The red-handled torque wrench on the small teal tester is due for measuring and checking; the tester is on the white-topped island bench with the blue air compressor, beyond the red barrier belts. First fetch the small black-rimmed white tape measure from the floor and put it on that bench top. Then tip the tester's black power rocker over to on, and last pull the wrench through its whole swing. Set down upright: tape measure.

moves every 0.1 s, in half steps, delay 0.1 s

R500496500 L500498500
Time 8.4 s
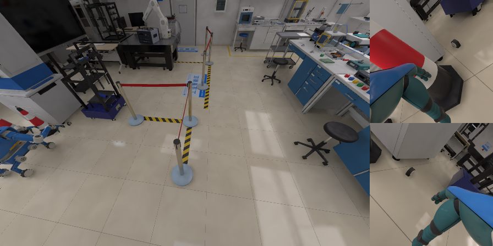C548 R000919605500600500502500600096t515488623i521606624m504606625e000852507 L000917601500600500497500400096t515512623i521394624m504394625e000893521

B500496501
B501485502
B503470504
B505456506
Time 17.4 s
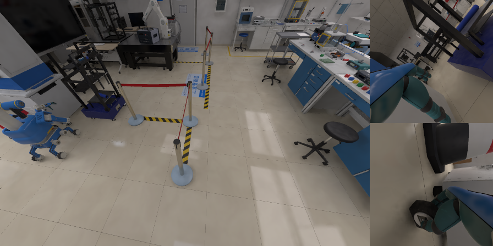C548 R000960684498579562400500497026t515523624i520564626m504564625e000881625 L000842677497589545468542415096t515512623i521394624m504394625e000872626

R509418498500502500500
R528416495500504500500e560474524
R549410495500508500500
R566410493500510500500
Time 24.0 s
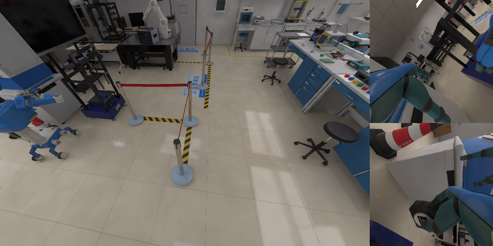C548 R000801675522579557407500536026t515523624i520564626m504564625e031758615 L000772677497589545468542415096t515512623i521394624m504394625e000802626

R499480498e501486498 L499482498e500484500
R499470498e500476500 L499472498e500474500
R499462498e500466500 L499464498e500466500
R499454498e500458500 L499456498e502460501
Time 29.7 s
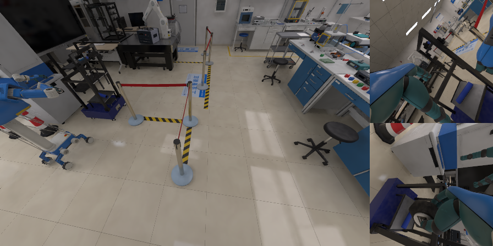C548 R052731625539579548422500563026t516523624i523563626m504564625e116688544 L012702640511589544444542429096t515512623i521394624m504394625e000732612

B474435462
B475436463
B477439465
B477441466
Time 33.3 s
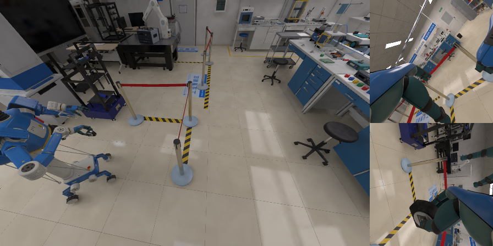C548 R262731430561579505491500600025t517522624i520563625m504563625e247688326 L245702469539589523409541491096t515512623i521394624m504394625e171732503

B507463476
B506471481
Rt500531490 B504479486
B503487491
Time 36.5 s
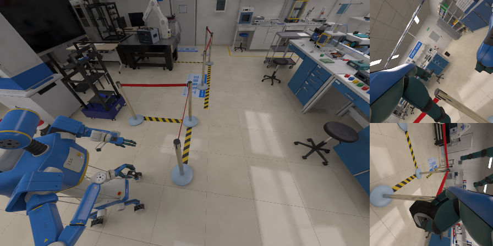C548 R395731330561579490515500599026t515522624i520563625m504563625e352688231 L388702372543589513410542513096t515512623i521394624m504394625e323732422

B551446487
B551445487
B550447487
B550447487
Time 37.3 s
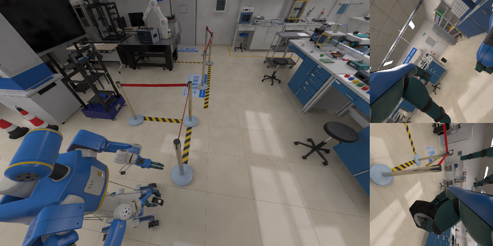C548 R448731287560579486523500597026t515522624i520563625m504563625e398688191 L445702329544589510411542520096t515512623i521394624m504394625e384732383

B544453489
B543454489
B541457490
B538460490
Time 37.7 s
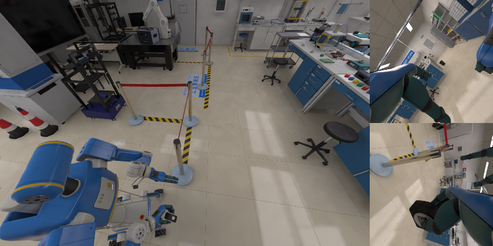C548 R471731266559579484526500596026t515522624i520563625m504563625e418688172 L469702308544589508412541523096t515512623i521394624m504394625e410732365

B537461490
B535464491
B532466492
B529468493
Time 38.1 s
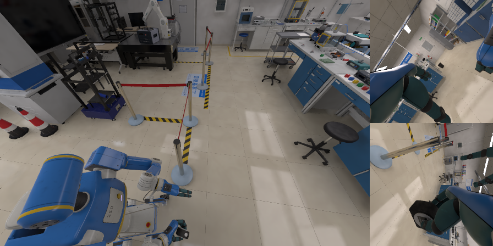C548 R489731249559579482529500596026t515522624i520563625m504563625e434688156 L488702291544589507413541526096t515512623i521394624m504394625e431732349

B527471493
Rt500530491 B525474493
B523477494
B520480495
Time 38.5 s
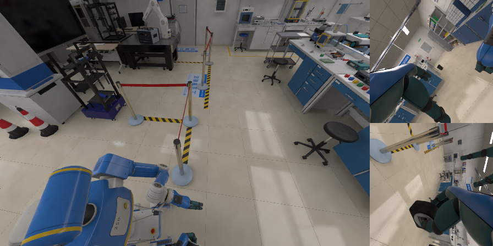C548 R501731235558579481531500595026t514522624i520563625m504563625e445689143 L501702278545589506413541528096t515512623i521394624m504394625e446732336

Rt502531490 B516483496
B513486497
B511489498
B507492498
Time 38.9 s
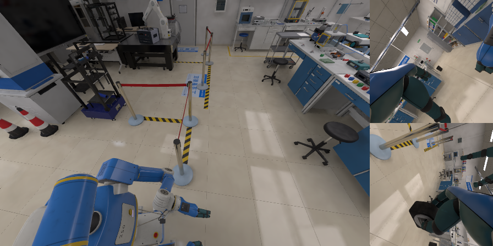C548 R508731228558579480532500595026t513522624i520562625m504563625e452689136 L509702270545589505414541529096t515512623i521394624m504394625e455732329

B504495499
B502498500
B505499502
B510498505
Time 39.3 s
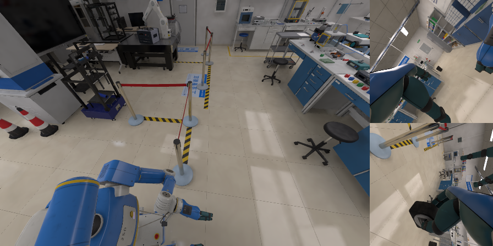C548 R510731226558579480532500595026t513522624i520562625m504563625e454689133 L511702269545589505414542529096t515512623i521394624m504394625e458732326

Rt504532490 B517496509
B524494513
B531492516
B537490519
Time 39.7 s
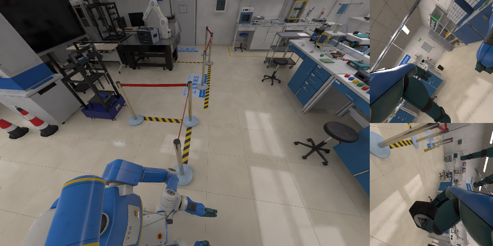C548 R520731229559579482529500596026t513522625i520563625m504563625e464688134 L519702272545589507413542526096t515512623i521394624m504394625e464732327

B542489522
B547489524
B552488527
B558486530
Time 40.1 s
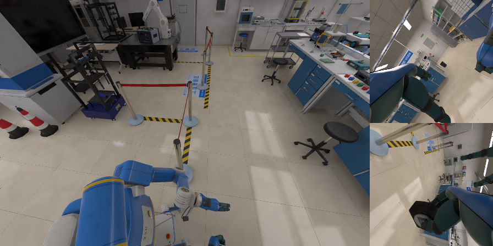C548 R541731235560579486523500597026t513522625i520563625m504563625e490688137 L537702278544589510411542520096t515512623i521394624m504394625e477732330

B561485532
B564485533
B567485535
B568484535
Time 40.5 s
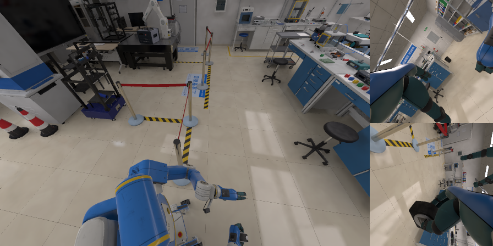C548 R570731248561579492513500599026t513522625i520563625m504563625e528688145 L562702290543589514410542511096t515512623i521394624m504394625e497732335

B571483536
Rt505532490i500480492 B571484537
B570484537
B569484536
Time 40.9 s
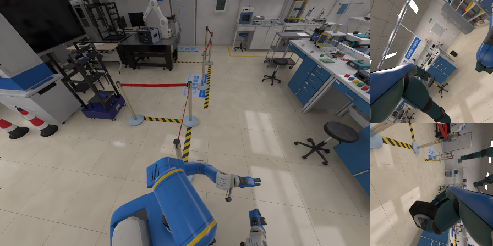C548 R601731265562579499502500600026t514522625i520563625m504563625e570689158 L589702306541589519409541501096t515512623i521394624m504394625e518732344

B568484535
B566485534
B564485533
B560485531
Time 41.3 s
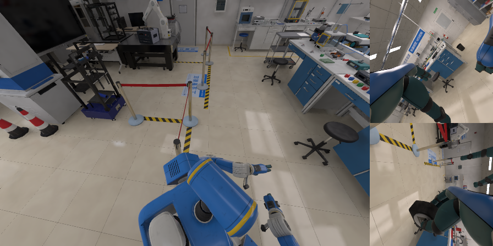C548 R629731285561579505491500600026t515522625i521563625m504563625e610689175 L612702324539589523409542492096t515512623i521394624m504394625e538732355

B556486529
B551488527
B547489525
B541490521
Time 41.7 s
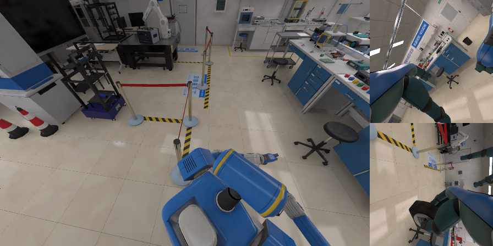C548 R650731303561579510483500598026t515522625i521563625m504563625e642689193 L630702341536589526410541484096t515512623i521394624m504394625e554732365

B536491518
B529493515
B523494513
B516496509
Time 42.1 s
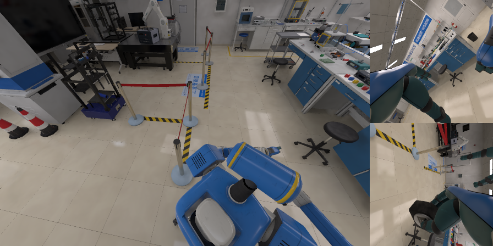C548 R662731316560579514478500597026t515522625i521563625m504563625e661689206 L640702352535589528411541479096t515512623i521394624m504394625e564732372

B509497505
B504499502
B503500501
B507501501
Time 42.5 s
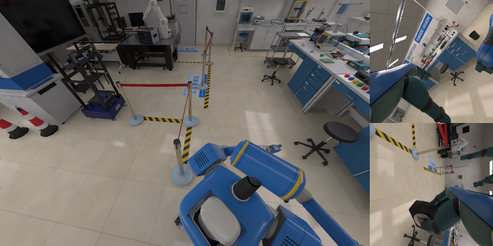C548 R665731319560579515476500597026t515522625i521563625m504563625e667688210 L642702355535589529412542478096t515512623i521394624m504394625e567732375

B512501502
B516501503
B520502504
B525502505
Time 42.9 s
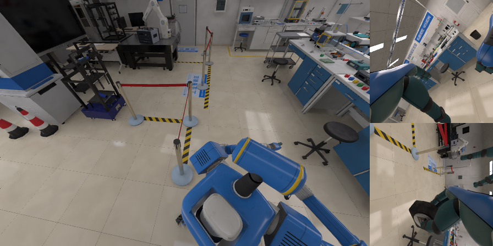C548 R668731324560579515475500597026t515522625i521563625m504563625e671688214 L646702360535589529412542477096t515512623i521394624m504394625e570732378

B530502505
B534503506
B538504507
B541504508
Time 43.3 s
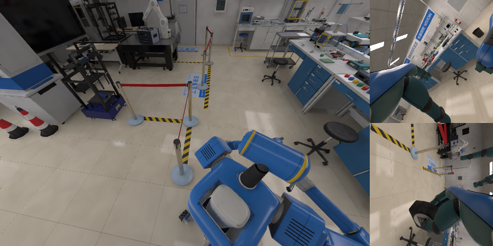C548 R677731335560579516474500596026t515522625i521563625m504563625e681688225 L654702370534589530412542476096t515512623i521394624m504394625e577732387

B546504509
B549504510
B552504510
B555504510
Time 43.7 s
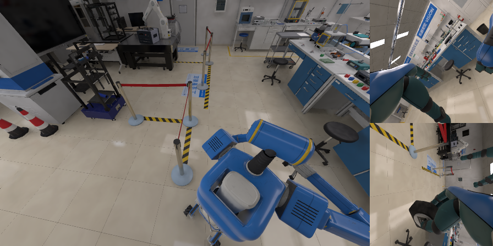C548 R690731353559579518471500596026t515522625i521563625m504563625e696689242 L666702388533589530413542473096t515512623i521394624m504394625e588732402

B559505511
B562506512
B564506513
B566506513
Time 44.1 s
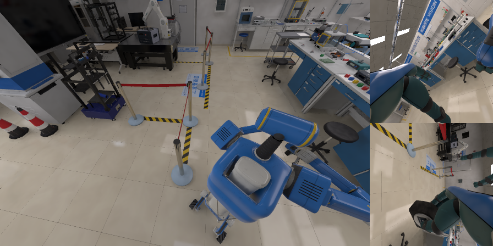C548 R706731376558579520468500595026t515522625i521563625m504563625e716688265 L681702410532589532414542470096t515512623i521394624m504394625e602732421

B568506513
B569506513
B571506514
B573507514
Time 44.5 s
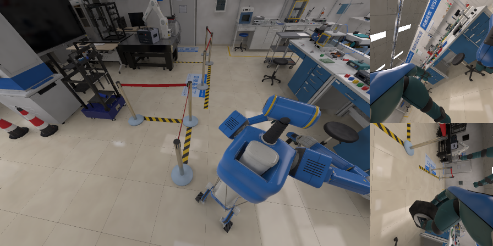C548 R723731404558579522464500593026t515522625i521563625m504563625e737688293 L696702437531589533415542467096t515512623i521394624m504394625e617732444

B574507514
B575507514
B574506514
B574506515
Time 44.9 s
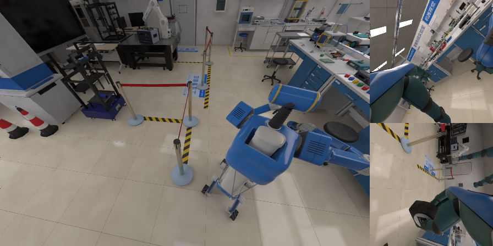C548 R741731435556579524460500592026t515522625i521563625m504563625e759689324 L713702466529589534417541463096t515512623i521394624m504394625e633732470

B574507515
B574507514
B574507514
B573506514
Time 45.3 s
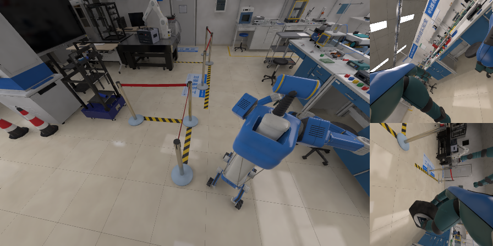C548 R757731465555579527456500590026t515522625i521563625m504563625e780688356 L727702496528589535419542459096t515512623i521394624m504394625e648732496

B571506514
B569506513
B567506513
B565506513
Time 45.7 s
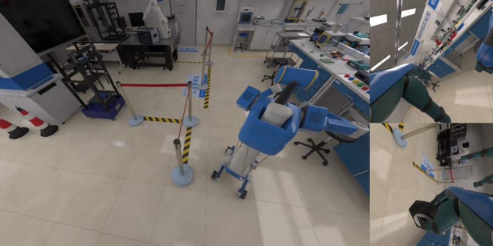C548 R772731496554579529452500588026t515522625i521563625m504563625e799688388 L741702526526589536420541456096t515512623i521394624m504394625e661732523

B563506512
B562506512
B559505511
B554504510
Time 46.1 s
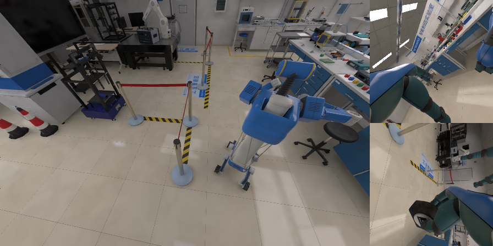C548 R783731524553579531449500586026t515522625i521563625m504563625e815688417 L751702552525589537422541453096t515512623i521394624m504394625e672732547

B552504510
B548504510
B544504509
B542504508
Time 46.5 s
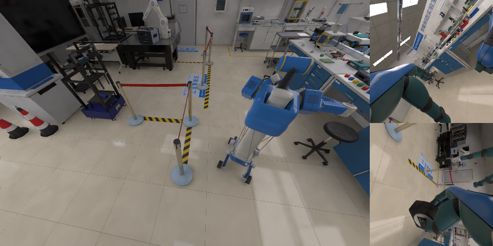C548 R791731546552579533446500584026t515522625i521563625m504563625e827688441 L758702573524589538423541451096t515512623i521394624m504394625e680732566

B538503507
B533503506
B529502506
B525502505
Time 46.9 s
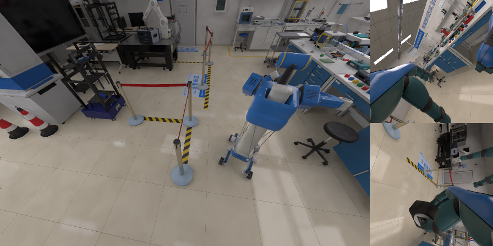C548 R797731563551579534445500583026t515522625i521563625m504563625e835688459 L764702589523589538425541449096t515512623i521394624m504394625e685732581

B520502504
B515502503
B511501502
B507500501
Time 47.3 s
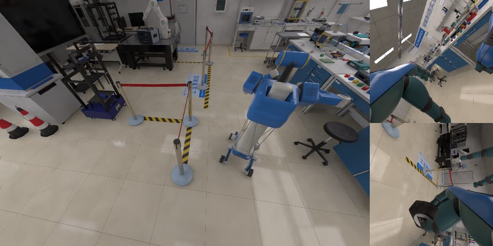C548 R800731571551579534444500583026t515522625i521563625m504563625e840688469 L766702597523589539425541448096t515512623i521394624m504394625e688732589

hold
B503501499
B506502498
B510503497
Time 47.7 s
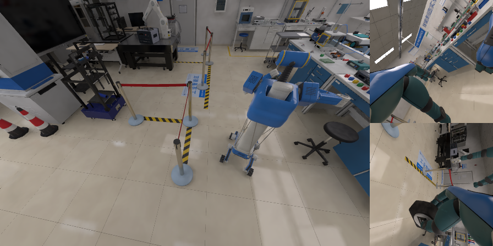C548 R800731572551579535444500583026t515522625i521563625m504563625e841688471 L767702598523589539425542448096t515512623i521394624m504394625e689732591

B515504495
B519506493
B523507492
B527507491
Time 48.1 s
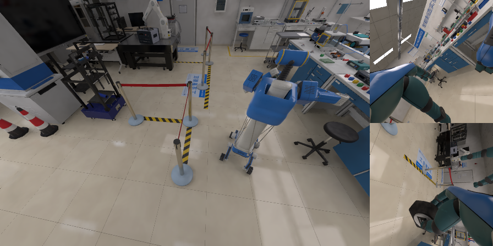C548 R803731578552579534445500584026t515522625i521563625m504563625e842689476 L770702605523589539424542450096t515512623i521394624m504394625e692732598

B531508490
B535510489
B538511487
B541512486
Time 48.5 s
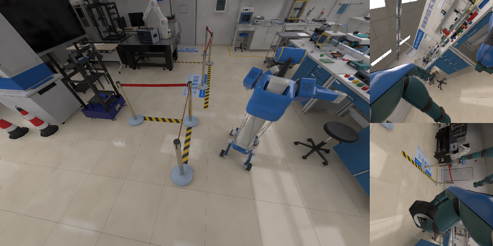C548 R810731589553579532448500585026t515522625i521563625m504563625e845688485 L778702617525589538423542452096t515512623i521394624m504394625e699732611

B545513485
B549514484
B552514483
B554515482
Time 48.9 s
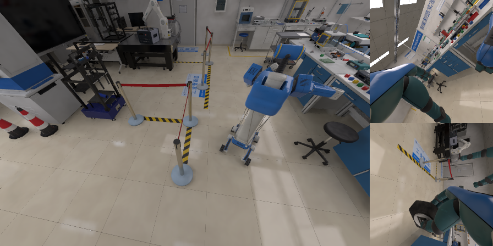C548 R820731604554579530452500588026t515522625i521563625m504563625e850688498 L789702633526589537421542456096t515512623i521394624m504394625e710732631

B558516481
Rt504532489i500481493m500492497 B560516480
B563517479
B563517478
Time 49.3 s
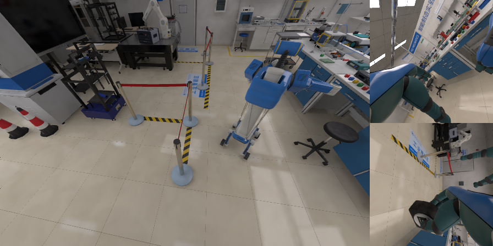C548 R834731622556579526457500590026t515522625i522563625m504563625e857688514 L805702653528589535418542461096t515512623i521394624m504394625e725732655

B566518478
B567518478
B569519477
B570519477
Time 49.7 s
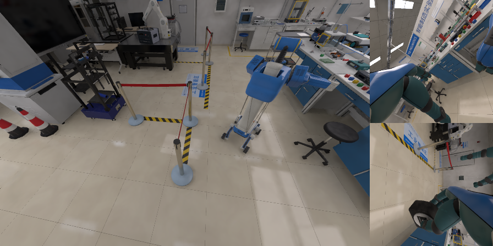C548 R851731642557579522464500593026t515523624i523563625m504564625e867688533 L824702675531589533416542466096t515512623i521394624m504394625e744732682

B572519476
B572519476
B572520476
B572520476
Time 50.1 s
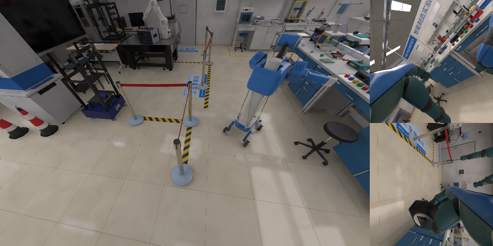C548 R871731663559579518470500596026t515523624i523563625m504564625e878688552 L846702697533589531413541472096t515512623i521394624m504394625e767732709

B572520476
B572519476
B572519476
B570519476
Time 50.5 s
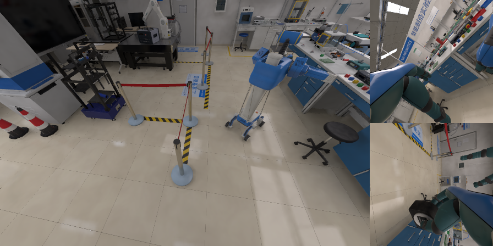C548 R892731681560579514478500597026t515523624i523563625m504564625e891688570 L870702718535589528412542479096t515512623i521394624m504394625e792732736

B569519477
B569519478
B567518478
B565517478
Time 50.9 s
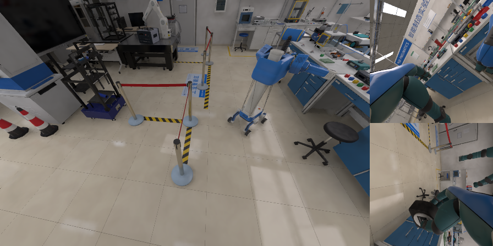C548 R914731698561579509484500599026t515523624i523563625m504564625e905688587 L895702736537589526410542485096t515512623i521394624m504394625e818732759

B563517479
B561517480
B559516480
B556516481
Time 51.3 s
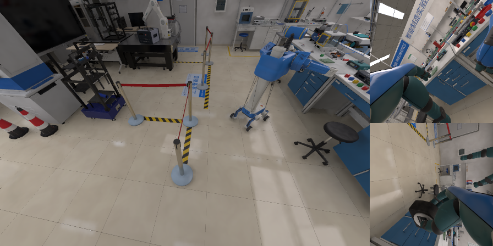C548 R934731711561579505491500600026t515523624i523563625m504564625e919688601 L918702750539589523409541491096t515512623i521394624m504394625e843732779

B554515482
B550514483
B546513484
B543512486
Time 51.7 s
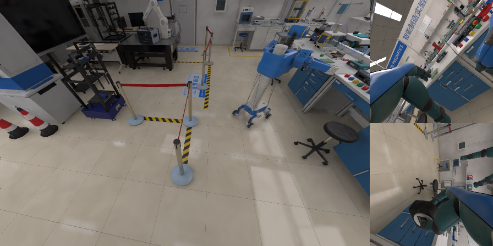C548 R952731722561579502496500600026t515523624i523563625m504564625e932688613 L938702762540589521409541496096t515512623i521394624m504394625e866732794

B541511487
B537510488
B533509489
B528508490
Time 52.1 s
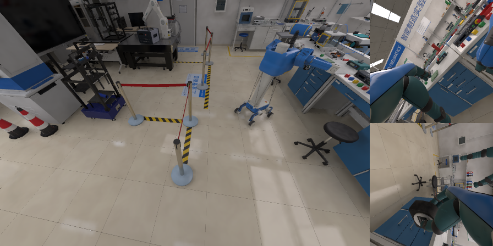C548 R965731728562579500500500600026t515523624i523563625m504564625e941688621 L951702768541589519409541499096t515512623i521394624m504394625e883732805

Rt504531490i497480492m501490497 B524507492
B521506493
B517505494
B513504496
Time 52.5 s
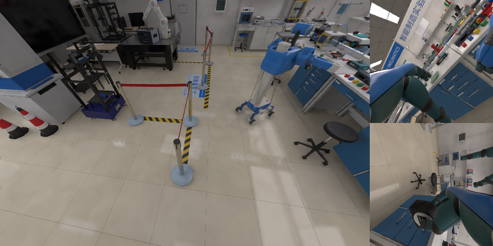C548 R974731732562579498502500600026t516522625i521563625m504563626e948688626 L961702773541589518409542502096t515512623i521394624m504394625e894732812

B508503497
B504501498
hold
hold
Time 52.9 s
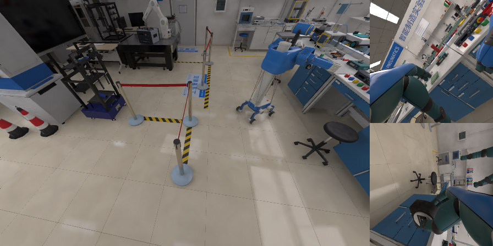C548 R977731734562579498503500600026t517522625i521563625m504563626e950688628 L965702775541589518409541502096t515512623i521394624m504394625e898732814

hold
hold
Rt501531490m500491496
hold
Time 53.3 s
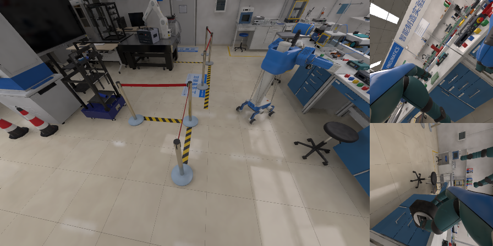C548 R977731733562579498503500600026t517522625i521563625m504563626e950688628 L965702774541589518409542503096t515512623i521394624m504394625e898732814

hold
hold
B502501499
B506502497
B512505494
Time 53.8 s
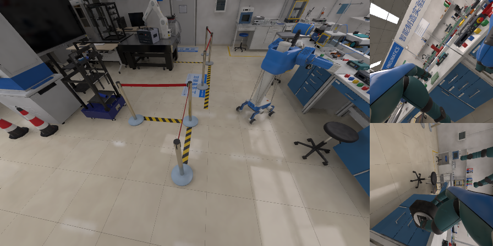C548 R977731733562579498503500600026t517522625i520563625m504563626e950688628 L965702774541589518409542503096t515512623i521394624m504394625e898732814

B519508490
B525510487
Rt500531490 B531512484
B537514481
